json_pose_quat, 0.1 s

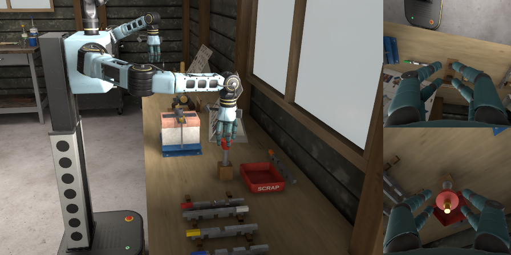R 565 -409 167, 0 0 -100, 49 87 0, 55, tips 18 -36 131, 19 36 131, -19 36 131, -19 -36 131. L 326 363 331, 0 0 -100, -18 98 0, 18, tips 19 17 131, 19 -18 131, -19 -17 131, -19 17 131. Base. Camera 274 -1536 677, 13 92 -37, 99 -14 0
{"right": {"position": [0.565, -0.409, 0.167], "rotation": [0.002, 0.252, 0.968, -0.001], "gripper": 0.055, "thumb": [0.018, -0.036, 0.131], "index": [0.019, 0.036, 0.131], "middle": [-0.019, 0.036, 0.131], "ring": [-0.019, -0.036, 0.131]}, "left": {"position": [0.326, 0.363, 0.331], "rotation": [0.001, -0.089, 0.996, 0.001], "gripper": 0.018, "thumb": [0.019, 0.017, 0.131], "index": [0.019, -0.018, 0.131], "middle": [-0.019, -0.017, 0.131], "ring": [-0.019, 0.017, 0.131]}, "base": [0.000, 0.000, 0.000]}

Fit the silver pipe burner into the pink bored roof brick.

{"right": {"position": [0.565, -0.409, 0.162], "rotation": [0.003, 0.252, 0.968, 0.000], "gripper": 0.056, "middle": [-0.019, 0.035, 0.131]}, "left": {"thumb": [0.019, 0.016, 0.130]}}
